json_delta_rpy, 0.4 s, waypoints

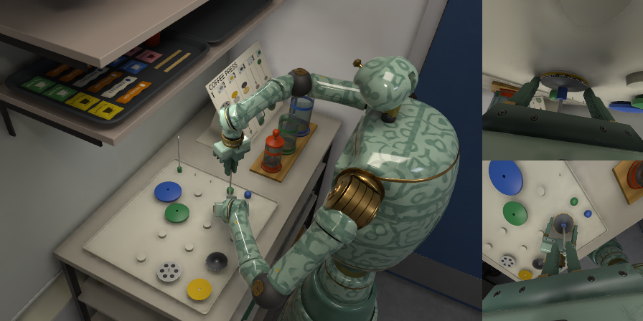R 452 83 209, 0 -1 -100, -45 -89 1, 14. L 450 78 23, 38 -60 -70, 85 53 1, 86. Base. Camera 5 1010 1165, 30 -68 -66, -89 -46 6

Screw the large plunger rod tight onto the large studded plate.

{"right": {"position": {"x": 0.8, "y": 0.1, "z": 0.1}, "rotation": {"roll": 0.0, "pitch": 0.1, "yaw": 45.3}}, "left": {"position": {"x": 0.0, "y": 0.0, "z": -1.5}, "rotation": {"roll": 0.0, "pitch": 0.0, "yaw": 0.1}, "grip": 0.76}, "base": {"forward": 0.2, "left": -0.4, "turn_left": 0.0}}
